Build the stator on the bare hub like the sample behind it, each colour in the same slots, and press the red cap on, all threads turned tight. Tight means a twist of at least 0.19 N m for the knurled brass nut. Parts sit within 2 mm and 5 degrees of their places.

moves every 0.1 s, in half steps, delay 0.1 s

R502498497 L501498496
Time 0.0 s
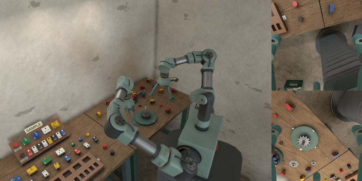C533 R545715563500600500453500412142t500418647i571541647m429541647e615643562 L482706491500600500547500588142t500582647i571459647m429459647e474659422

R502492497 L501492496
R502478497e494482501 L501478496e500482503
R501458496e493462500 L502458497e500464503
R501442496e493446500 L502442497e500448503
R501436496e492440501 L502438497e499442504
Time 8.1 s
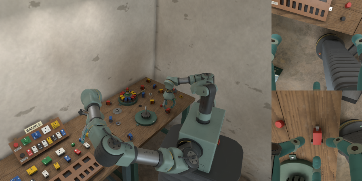C533 R562770600499600500521500402044t500467647i525514647m475514647e630698584 L446694445500600500497500600142t500582647i571459647m429459647e472652381

Rt500503500i499500500m501500500 L502498494
Rt500511497i488493495m512493495 L502496494
Rt500500502i507504503m493504503
Ri506504502m494504502
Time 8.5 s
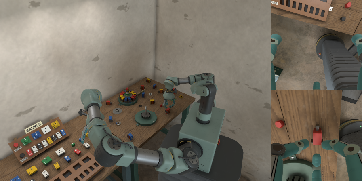C533 R562770600499600500521500402023t500477645i515509644m485509644e630698584 L446694444500600500497500600142t500582647i571459647m429459647e472652380

L502498497500498500500
hold
hold
hold
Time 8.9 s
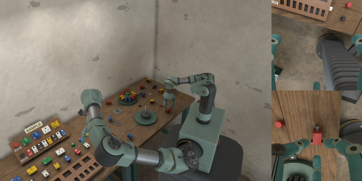C533 R562770600499600500521500402037t500473647i523513646m477513646e630698583 L446694444500600500496500600142t500582647i571459647m429459647e472652380

R502506497t500503499i498498499m502498499 L501498496
R504518495t500506498i493496498m507496498
R504532495t500502499i498499499m502499499
R502540497t500505499i494497498m506497498
R501536498t500498501i502501501m498501501
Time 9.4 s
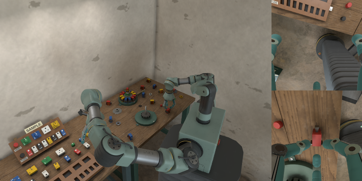C533 R562773599499600500521500402028t500478645i519511645m481511645e630699584 L446694444500600500496500600142t500582647i571459647m429459647e472652380

R501526498t500501502i500500502m500500502
R502514497501502498500t500502501i499499502m501499502
Rt500504500i497498501m503498501
Rt500506500i496497500m504497500
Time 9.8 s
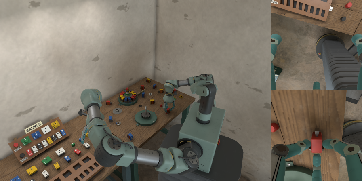C533 R562778600500600500521500402027t500479647i519511647m481511647e629700584 L446694444500600500496500600142t500582647i571459647m429459647e472652380

R501498496500502500500t500501500i499499500m505497500
Rt500499500m505497500
Rt500504498i496497498m503499498
R501498498t500509497i491494496m506497496
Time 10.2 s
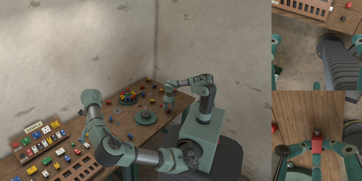C533 R562778599500600500520500402022t500480647i517510647m485508647e629700584 L446694444500600500496500600142t500582647i571459647m429459647e472652380

Rt500511496i488493494m508495495
hold
Ri490492494
R501494498i490491495
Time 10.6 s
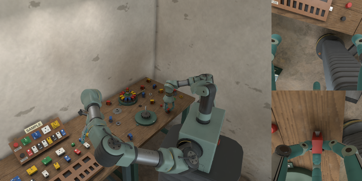C533 R562778599500600500520500402019t500482647i515511647m487508646e629700584 L446694444500600500496500600142t500582647i571459647m429459647e472652380

R500482497500498500500
R496464495500492500500
R484446488500468500500
R470436477500440500500t500509496i490490494m508495496e478488509
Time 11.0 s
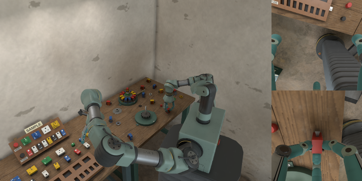C533 R562777599500600500521500402019t500482647i516511647m487508646e629700584 L446694444500600500496500600142t500582647i571459647m429459647e472652380

R452436467500406500500t500510495i489490493m509495495e463488512
R441444458500382500500t500511495i488489492m510494494e449490514
R433452453500368500500t500512495i487488492m511493494e441492516
R432458451500362500500e434492515
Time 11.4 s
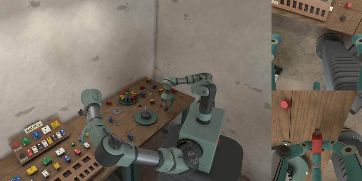C533 R556768596500600500557500418018t500482647i516510647m487508646e625698585 L446694444500600500496500600142t500582647i571459647m429459647e472652380

R430462450500358500500e429492515
R430466450500358500500m510494495e428488513
R432470451502360501500 L502498497
R433472453502364501500
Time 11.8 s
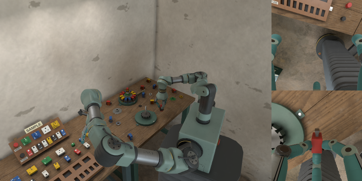C533 R545763588500600500597500477018t500482647i516509647m488507646e616697587 L446694444500600500496500600142t500582647i571459647m429459647e472652380

R440478457500376500500
R447482460500390500500
R455490466500408500500
R463498472500424500500
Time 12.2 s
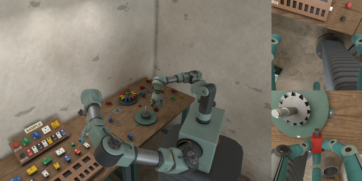C533 R536759582500600500590500543018t500482647i516509647m488507646e606695588 L446694444500600500496500600142t500582647i571459647m429459647e472652380

R474506481500446500500
R487512488500468500500
R495512494499484502500
hold
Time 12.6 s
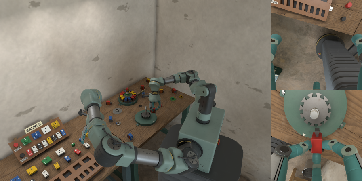C533 R531760579500600500570500571018t500482647i516509647m488507646e600694588 L446694444500600500496500600142t500582647i571459647m429459647e472652380

hold
hold
Rt501513494i487487492m509494495
hold
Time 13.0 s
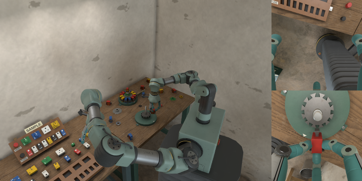C533 R530761579500600499568501573018t500482647i516509647m488507646e600695588 L446694444500600500496500600142t500582647i571459647m429459647e472652380

hold
R502502497502500501500
R504510498500498503500
R504520498
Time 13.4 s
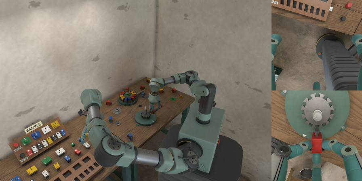C533 R530762578500600500568501573018t500482647i516509647m488507646e600695588 L446694444500600500496500600142t500582647i571459647m429459647e472652380

R504524498t501513494m508494496
R502522497
R501516498
R501510498
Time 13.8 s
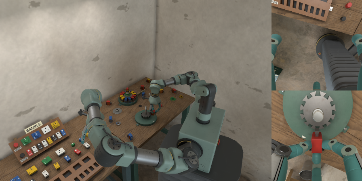C533 R531765578499600499568501574018t500482647i516509647m487507646e601697588 L446694444500600500496500600142t500582647i571459647m429459647e472652380

hold
hold
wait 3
R502500497502502501500t501513494m507495496
R502504497
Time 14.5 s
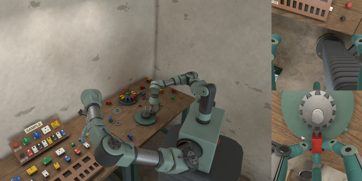C533 R531767579499600500568501574018t500482647i516509647m487507646e601697588 L446694444500600500496500600142t500582647i571459647m429459647e472652380

R502508497
R501510498
R501510498
R498510499
